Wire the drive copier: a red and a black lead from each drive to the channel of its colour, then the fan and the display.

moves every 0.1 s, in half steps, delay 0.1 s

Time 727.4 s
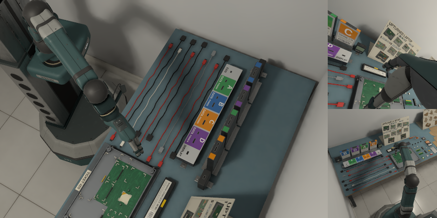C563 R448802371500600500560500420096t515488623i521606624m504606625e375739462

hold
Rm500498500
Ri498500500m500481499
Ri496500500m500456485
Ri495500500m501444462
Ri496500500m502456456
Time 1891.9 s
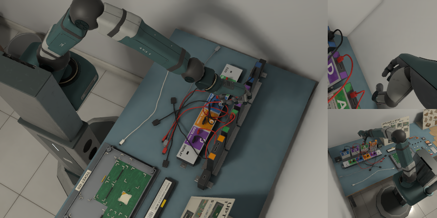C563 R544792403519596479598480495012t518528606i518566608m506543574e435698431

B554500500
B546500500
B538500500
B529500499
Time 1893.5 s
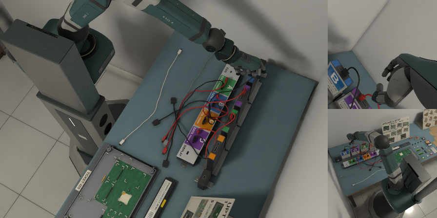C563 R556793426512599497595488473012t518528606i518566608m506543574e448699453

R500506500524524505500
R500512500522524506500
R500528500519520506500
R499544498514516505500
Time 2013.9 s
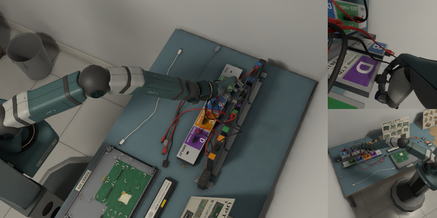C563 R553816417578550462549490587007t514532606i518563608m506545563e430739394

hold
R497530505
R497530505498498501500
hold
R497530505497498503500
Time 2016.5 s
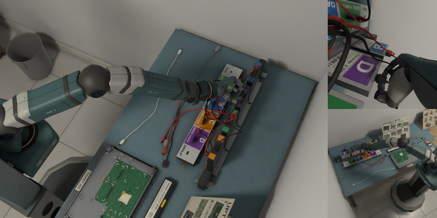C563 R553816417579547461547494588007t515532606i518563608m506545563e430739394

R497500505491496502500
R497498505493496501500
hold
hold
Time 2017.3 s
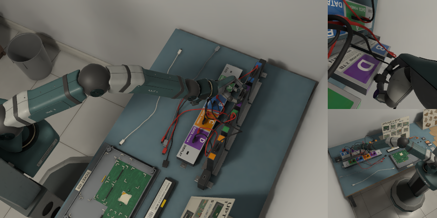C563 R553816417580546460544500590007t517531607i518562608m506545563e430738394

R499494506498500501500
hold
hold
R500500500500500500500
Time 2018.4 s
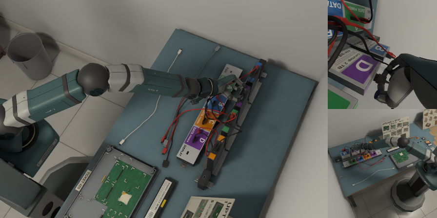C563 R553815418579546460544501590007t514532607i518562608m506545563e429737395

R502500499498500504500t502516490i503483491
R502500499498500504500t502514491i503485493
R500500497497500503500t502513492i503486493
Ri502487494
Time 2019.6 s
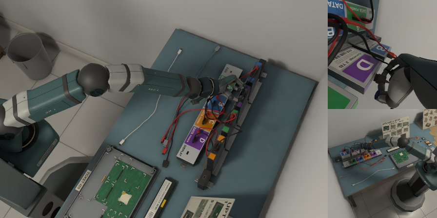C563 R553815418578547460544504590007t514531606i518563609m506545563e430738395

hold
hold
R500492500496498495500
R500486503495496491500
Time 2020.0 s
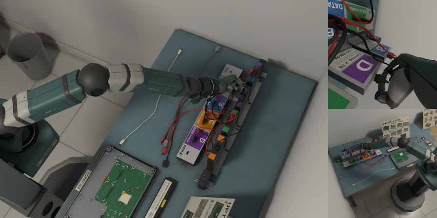C563 R554814418579546460543504590007t514531606i518563609m506545563e429737395

R500488503
hold
hold
hold
hold
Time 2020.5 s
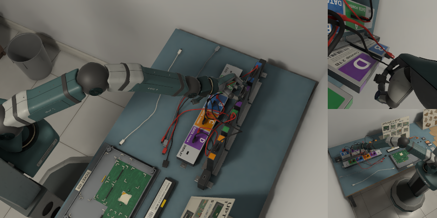C563 R554813418581543460542504590007t514531606i518563609m506545563e429737395

hold
R499500498
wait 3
B504500500
B516500500
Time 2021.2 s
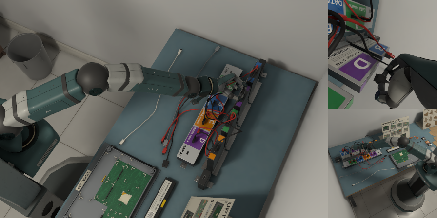C563 R554813418581543460542504590007t514531606i518563609m506545563e429736395

B529500500
B533500500
B526500500
Rt504510496i502488494
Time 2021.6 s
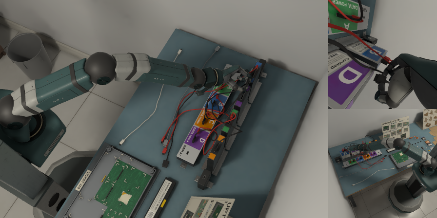C563 R560813430581543460542504590007t514531606i518563609m506545563e435737405

hold
hold
hold
hold
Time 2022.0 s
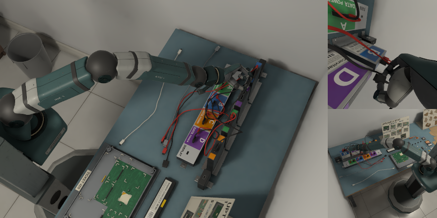C563 R560813429581543460542504590008t517531607i518563609m506545563e435736406

hold
hold
hold
R484502471500504500500
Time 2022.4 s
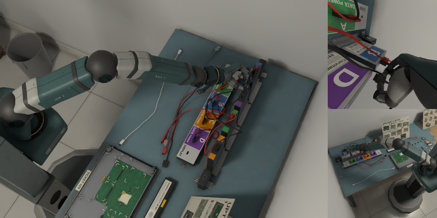C563 R560813429581543460542504590008t517531607i518563609m506545563e435736406

R470506444500506500500
R469508443500506500500
R477510459500506500500
R490508478
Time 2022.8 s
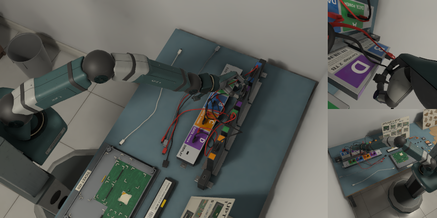C563 R554815419579543457546504589008t517531607i518563609m506545563e434731402

hold
hold
R499500498
hold
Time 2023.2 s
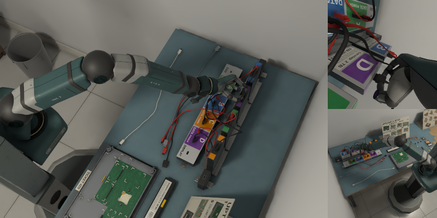C563 R553815418579543456547504588008t517531607i518563609m506545563e434731401

hold
R500500500496498501500
R501500502491496502500
R500498500490496500500
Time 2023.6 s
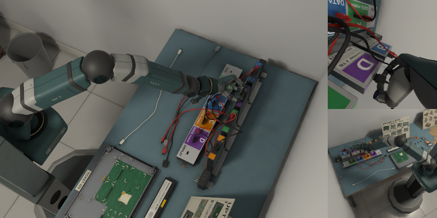C563 R553815418579542456546507589008t517531607i518563608m506545563e434731401

R500498500491496502500
hold
hold
hold
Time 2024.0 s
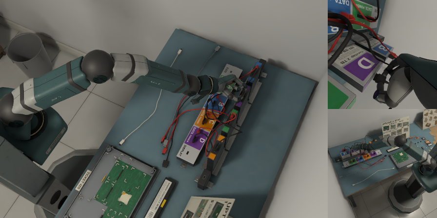C563 R553815418580541456544511589008t517531607i518563608m506545563e434730402

R500502500
hold
R500504500
R499504498
R499502496
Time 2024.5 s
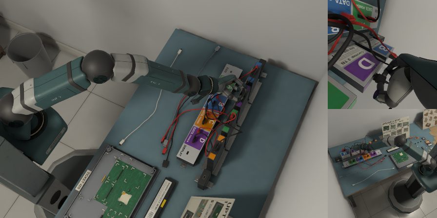C563 R553815418580541456544511589008t517531606i518563608m506545563e434731402

R498502494
R498502494500500500500
R499500496
R500500497
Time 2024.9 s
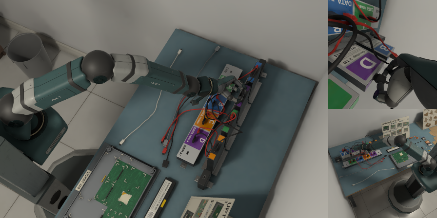C563 R553815417579541455544511589008t517531606i518563608m506545563e434730401

R502500499
R503500500
R504500502
R504500505
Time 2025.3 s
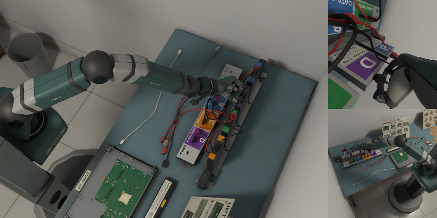C563 R553815417579541455545511589008t517531606i518563608m506545563e434731401

R504500505
R501500504
R501500504
hold
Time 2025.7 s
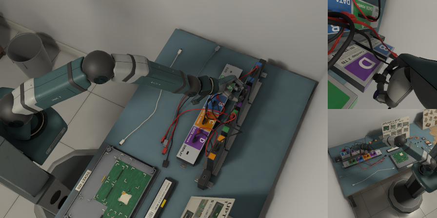C563 R554815418580541456544511589008t516531607i518563608m506545563e434731402

R501502504
hold
hold
hold
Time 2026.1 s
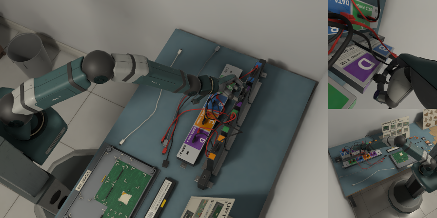C563 R554815418580541456544511589008t516531607i518563608m506545563e434731402

R500504500503502497500
R499506498508504494500
R499508498511504494500
R499510498509504495500
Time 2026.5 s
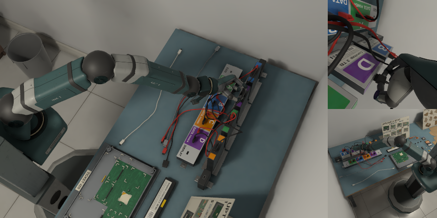C563 R554815418580541456546505589008t515531607i518563608m506545563e434732402

R499510498505502496500
hold
hold
R500510500504502499500t504513494i503487494
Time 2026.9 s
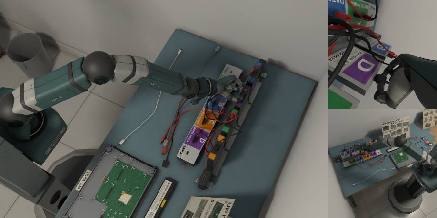C563 R553816418581540457547502588008t515531606i518563608m506545563e434732402

R502512499507502499500t504515492i503485492
R500512497507502497500t504516492i503484492
R500514497507502497500
R499514498504502499500
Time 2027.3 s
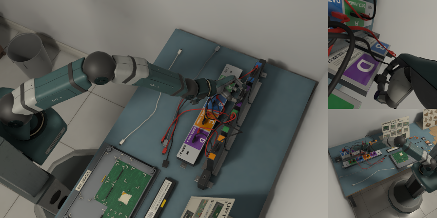C563 R553816418581541457548496587008t515531606i518562608m506545563e435733401

hold
hold
Rt506518491i504482491
R502514499501500502500t506520489i504480489
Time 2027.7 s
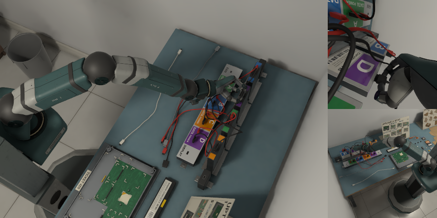C563 R553816418581541457549495587007t515531606i518562608m506545563e435733401

R502516499503502503500t506521489
hold
R500516500501500502500
hold
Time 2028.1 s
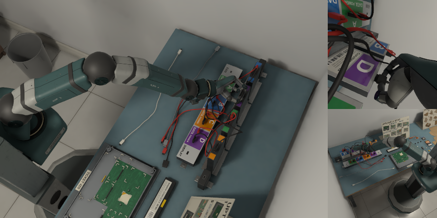C563 R553816418580543458549494587007t514531606i518562608m506545563e435733401

hold
R500518500t507526484i505476484
R499520498501500502500t508527483i506475483
hold
R499522498501500502500t508527483
R500524500501500502500
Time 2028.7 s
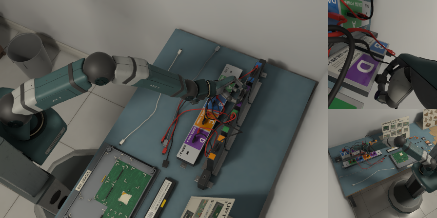C563 R553816417580543458550493586007t515531606i518562608m506545563e435733401

R498526501501500502500t506527483i506474482
R498528501501500502500
hold
R497528500500500503500
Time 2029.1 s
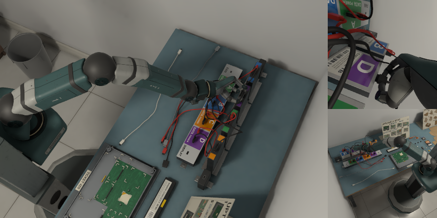C563 R553817417580543458550491586007t513532606i518563608m506545563e435733401

hold
R498528501
R498528501
hold
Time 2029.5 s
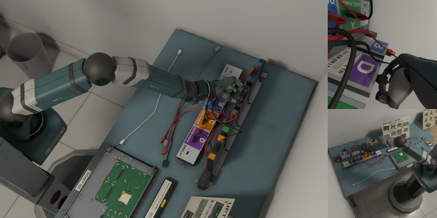C563 R553817417580543458550490586006t512532606i518563608m506545563e435734401

hold
R498528501
R498530501
hold
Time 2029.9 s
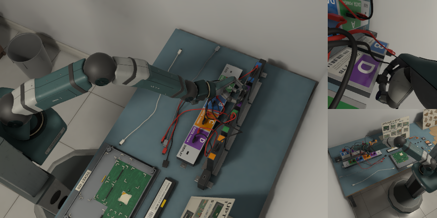C563 R553817417580543458550490586006t512532606i518563608m506545563e435734401

R497532503
hold
R497532503497498505500
hold
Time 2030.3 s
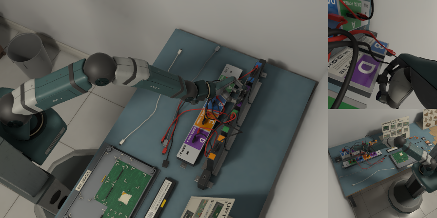C563 R553817417580544458550491586006t511532605i518563608m506545563e435734401

R496532501
hold
R497532500
hold
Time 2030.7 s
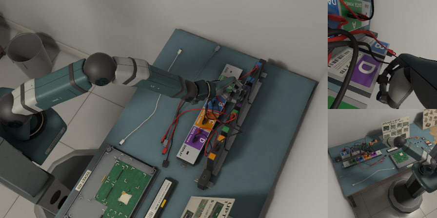C563 R553817417580544458550491586006t511533605i518563608m506545563e435734401

hold
R498524501
R496522501
hold
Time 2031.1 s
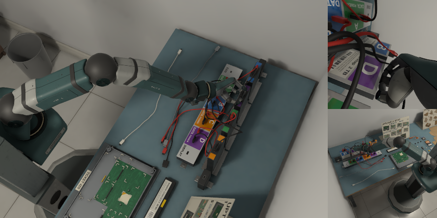C563 R553819418579544458550491586006t513533605i518563607m506545563e436735401

hold
R497524500
hold
R496526498
hold
R496528498
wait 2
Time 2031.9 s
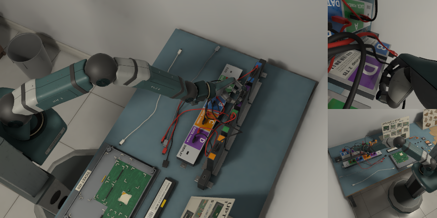C563 R553819418580544458550491586006t512533605i518563608m506545563e436735401

R497522500495498504500t508522487i505477485
R499514498494498505500t507518490i504480489m500500499
R499508498494498505500t507515492i504483491
R499504498495498504500t506514493i503484492
R500504497t505512494i503485493
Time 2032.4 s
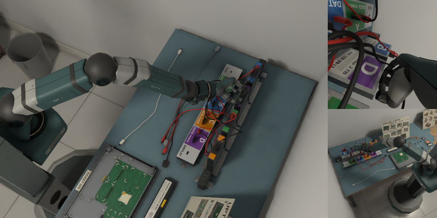C563 R553819418579544458550495587006t514532606i518563608m506545562e435734401

Ri503486493
Rt504511495
Ri502487493
R499506498498500501500t503509496i501488494
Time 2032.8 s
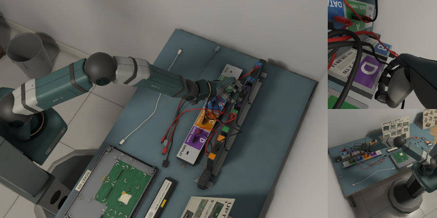C563 R553819418579544457549496587007t515532606i518563608m506545562e435734401

Rt503507497i501490496
R500504497t503506498i502492497
R500502497t502505498i501493497
R500500497t502504498
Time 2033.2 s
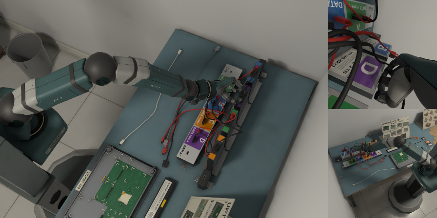C563 R553819418579544457549496587008t515531606i518563609m506545562e435733401

R500498497t502503498i501494497m500500501
R502496499m500500502
Rt501503499i501494498
Ri501495498m500500502
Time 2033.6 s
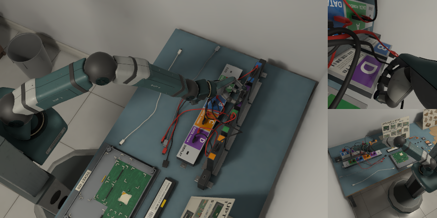C563 R553818418579545457549496587008t516530607i518563608m506545563e435733401

R499498498m500500502
Rt500503498m500499502
Rm500499502
hold
